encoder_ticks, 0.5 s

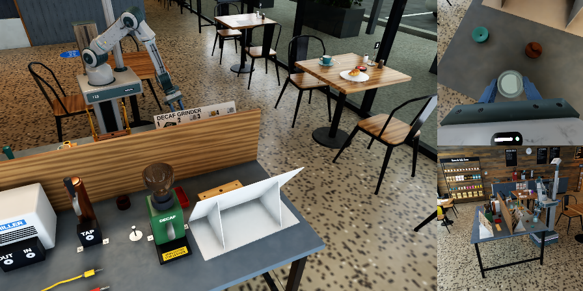R joints -39 48 12 121 54 -26 150, 432 351 96, 46 17 -87, 33 -94 -1, 54. Torso joints 607. Base. Camera 1895 -177 949, -71 39 -58, 48 87 -1
1605,2598,2185,3422,2661,1751,3750,54,607,0,0,2048

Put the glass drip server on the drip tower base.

1702,2512,2189,3491,2595,1790,3739,44,607,0,0,2048
